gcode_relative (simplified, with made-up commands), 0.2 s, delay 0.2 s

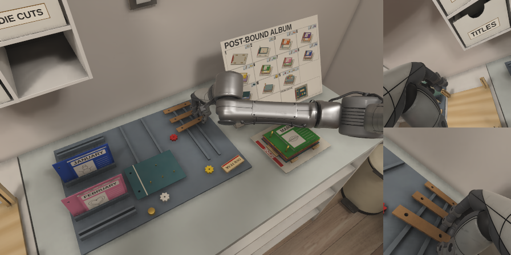R 641 -428 811, 0 0 -100, 93 -36 0, 16, tips 16 33 134, 25 65 136, 6 66 135, -12 59 131. L 674 250 1166, 0 0 -100, -100 0 0, 104, tips 9 10 133, 25 -112 135, 7 -113 135, -11 -113 131. Base. Camera 280 118 1473, 40 -54 -74, -81 -59 0

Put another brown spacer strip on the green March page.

T1 G91 G1 X-0.7 Y0.3 Z10.1 A0.0 B0.0 C0.0 S1.3
